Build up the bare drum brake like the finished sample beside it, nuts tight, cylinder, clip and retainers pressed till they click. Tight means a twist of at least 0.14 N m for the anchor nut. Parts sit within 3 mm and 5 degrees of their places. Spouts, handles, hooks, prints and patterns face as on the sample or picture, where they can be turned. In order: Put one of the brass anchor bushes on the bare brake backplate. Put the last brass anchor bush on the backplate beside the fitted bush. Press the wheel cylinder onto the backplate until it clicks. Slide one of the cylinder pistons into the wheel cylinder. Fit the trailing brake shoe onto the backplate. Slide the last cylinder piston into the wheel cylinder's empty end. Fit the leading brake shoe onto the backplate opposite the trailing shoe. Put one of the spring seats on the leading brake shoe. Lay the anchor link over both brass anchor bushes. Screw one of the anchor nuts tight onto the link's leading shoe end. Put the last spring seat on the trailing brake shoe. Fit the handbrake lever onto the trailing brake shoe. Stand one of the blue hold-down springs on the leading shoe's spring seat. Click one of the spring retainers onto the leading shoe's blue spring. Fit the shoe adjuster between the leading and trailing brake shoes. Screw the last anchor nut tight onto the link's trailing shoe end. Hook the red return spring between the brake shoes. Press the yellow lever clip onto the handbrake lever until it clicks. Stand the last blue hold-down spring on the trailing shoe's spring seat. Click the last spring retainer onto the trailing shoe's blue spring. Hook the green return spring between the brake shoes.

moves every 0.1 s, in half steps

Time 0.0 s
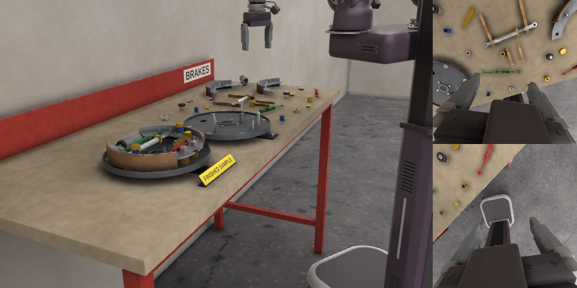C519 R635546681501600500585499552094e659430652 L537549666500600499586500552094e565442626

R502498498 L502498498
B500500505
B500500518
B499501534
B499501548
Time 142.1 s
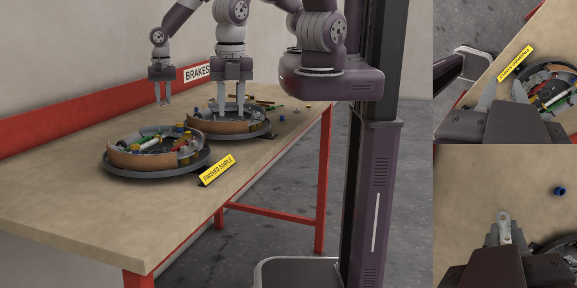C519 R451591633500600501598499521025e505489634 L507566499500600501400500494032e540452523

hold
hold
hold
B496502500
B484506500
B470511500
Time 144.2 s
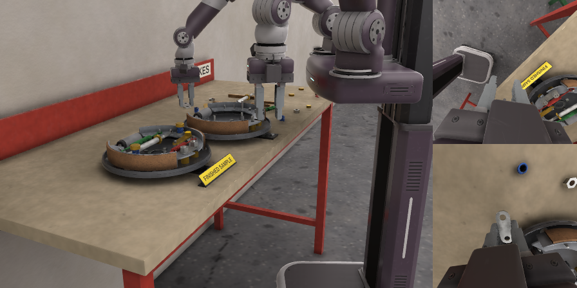C519 R472591623501600501598499522025e526489625 L528566489500600501400500494032e561451513

R524460484500506500500
R552464463500516500500
R578478441500528500500
R591490428498532500500
R596496423498534498500
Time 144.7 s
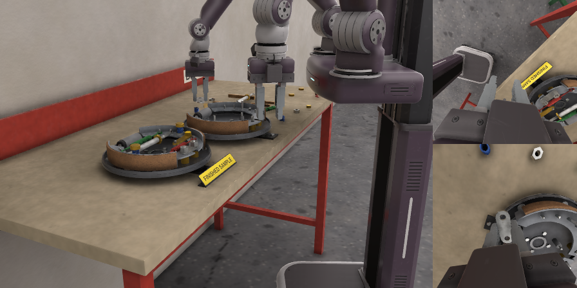C519 R484584613499600501600501506025e536476618 L528566489500600501400500494032e561451513

R598500425498534498500
R598500425498534498500
R598500425498534498500
R598500425498534498500
R593500427498532500500
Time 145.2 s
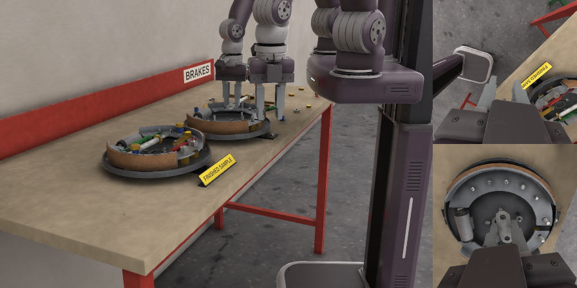C519 R510584592499600501597501474025e549469606 L528566489500600501400500494032e561452513

R587500432498530500500
R565506450498522498500
R541512472498514498500
R519510488
hold
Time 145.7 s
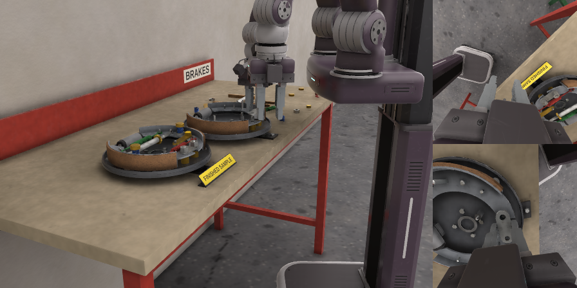C519 R527586577499600500589501454025e556468598 L528566489500600501400500494032e561452513

hold
hold
hold
R504498500
R506498501
hold
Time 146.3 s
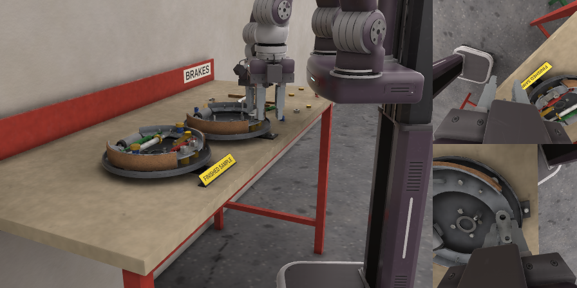C519 R528586577500600500589500454025e556468598 L528566489500600501400500494032e561452513

R502500500
R502504500
R502508502
R502508502
R502508502
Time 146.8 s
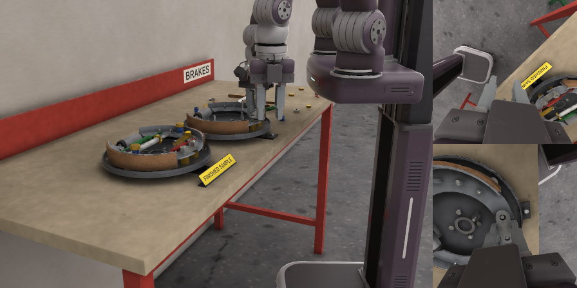C519 R528588577500600500589500454025e556469598 L528566489500600501400500494032e561452513

R502508502
R502508502
R502510502
R502510502
R502508500
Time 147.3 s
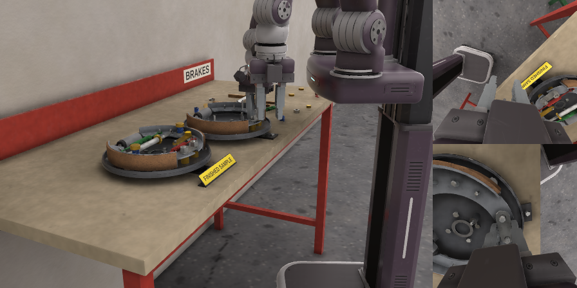C519 R528591577500600500589500454025e554471597 L528566489500600501400500494032e561452513

R502506500
R502504502
hold
hold
R502502502500500500510
R502496500500500500505
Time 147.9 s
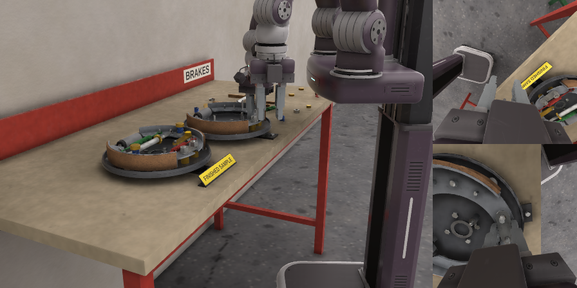C519 R528591577500600501589500455034e554472596 L528566489500600501400500494032e561452513

R504476502
R501456508498498500500
R496456520500480500500
R491466531500458500510
R486478541500444500500
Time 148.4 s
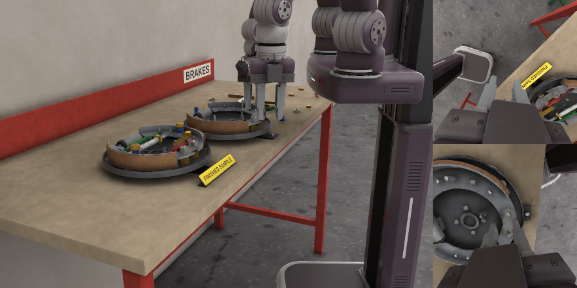C519 R527583580500600500594500465030e557466601 L528566489500600501400500494032e561452513

R485488547500438500500
R483494549502436500500
R483494549502436500500
R485494549500434502500
R485496549500434502500
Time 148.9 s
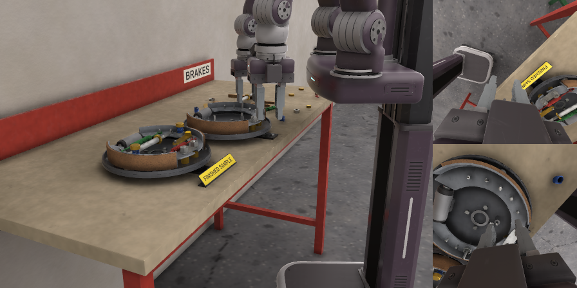C519 R522580593500600500595500530040e556463609 L528566489500600501400500494032e561452513

R485498549502436500500
R483498549502436500500
R483498549502436500500
R485498549502436500500
R485498549500436502500
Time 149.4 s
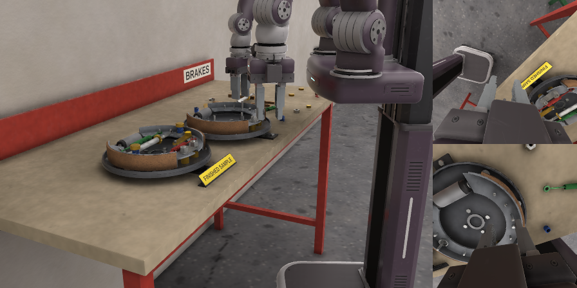C519 R518580607501600500560499580040e553463616 L528566489500600501400500494032e561452513

R483500549500436502500
R483500549502434500500
R485502547502434500500
R485502547502436502500
R483502549502436502500
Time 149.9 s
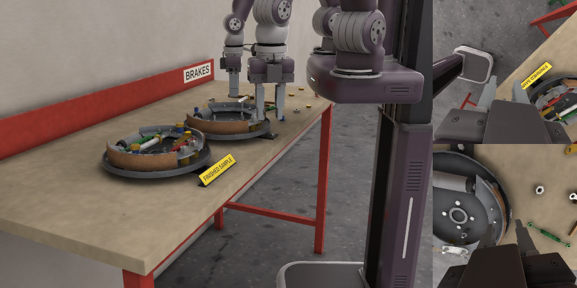C519 R513581620500600500502500600040e550464623 L528566489500600501400500494032e561452513

R483504549502436500500
R485506549502436500500
R485506549502436500500
R485508549500436502500
R485514547500436502500
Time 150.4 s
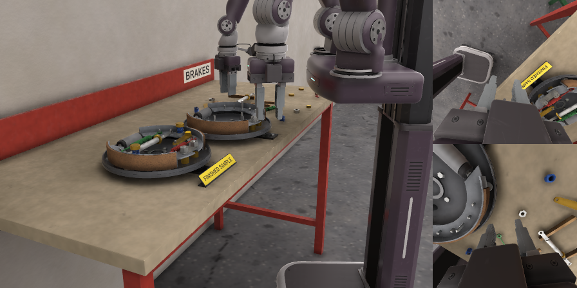C519 R508583633500600499444501583040e547467631 L528566489500600501400500494032e561452513

R483516547502436502500
R486520543502436500500
R488522537502440500500
R491526527502460502500
R496526520502482502500
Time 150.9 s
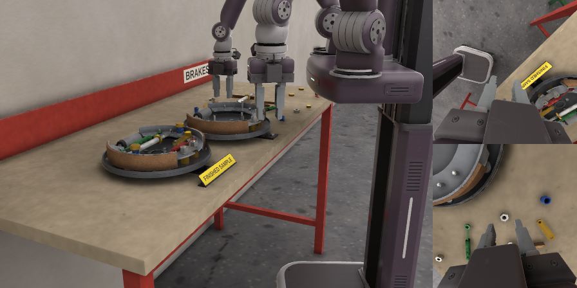C519 R504589644501600499409501542040e541473637 L528566489500600501400500494032e561452513

R499516510
hold
R502498500500500500500
hold
hold
R506520497500498500497
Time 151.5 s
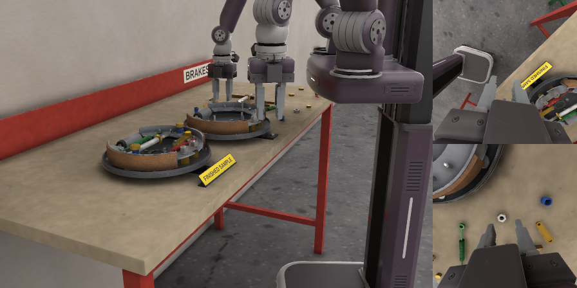C519 R504591645500600500408500540040e540474638 L528566489500600501400500494032e561452513

R509542495500496500500
R509548495500496502500
R506544497
R506534499500498500500
R502520500
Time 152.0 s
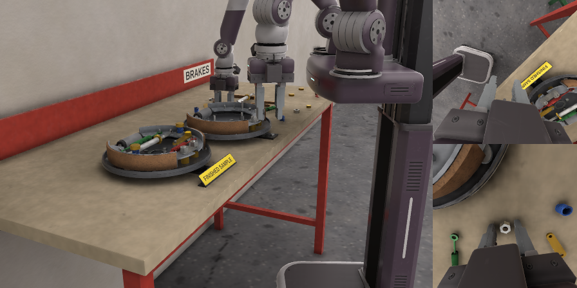C519 R506603644500600500407501537037e535482638 L528566489500600501400500494032e561452513

R500508500
R502502500
hold
R502502500500500502463
hold
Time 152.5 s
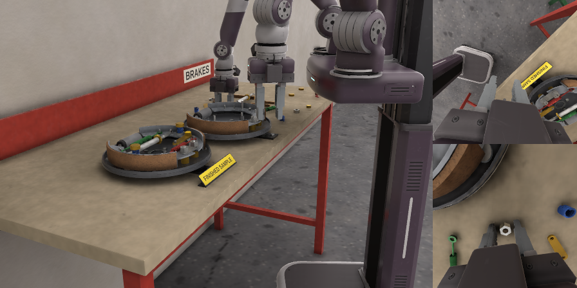C519 R506604643500600500407501537020e535483638 L528566489500600501400500494032e561452513

hold
hold
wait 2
R502480500
R502456496
R507436485500492500500
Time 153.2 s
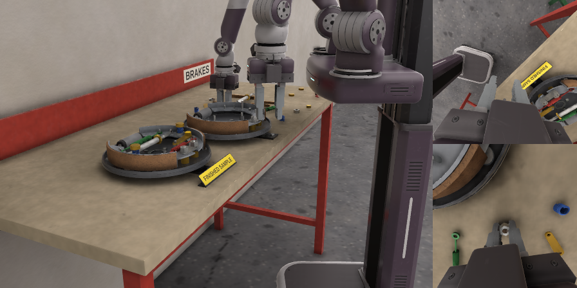C519 R506600643499600500407499537018e537479638 L528566489500600501400500494032e561452513

R513428467500480498500
R520430440500464498500
R526438416500450500500
R529458404498444500500
R530474398498440498500
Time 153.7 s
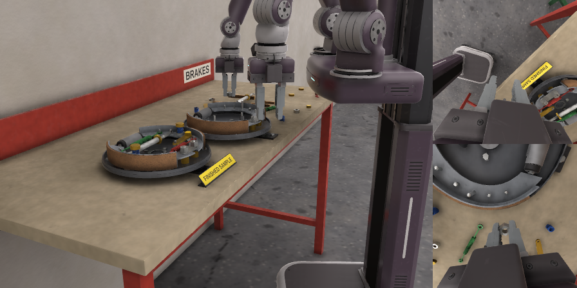C519 R510584628499600501400499507018e548466626 L528566489500600501400500494032e561452513

R532486397498438498500
R532492397498438500500
R532498397498438500500
R532500397498440498500
R532502397498440498500
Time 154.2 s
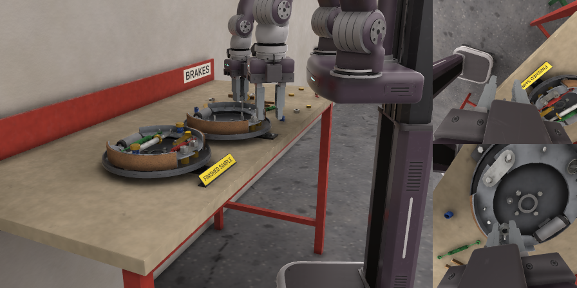C519 R518581597500600501416500446018e553465610 L528566489500600501400500494032e561452513

R532506399498438500500
R531508405498442500500
R528508418498448500500
R519514444498464500500
R511518469498482500500
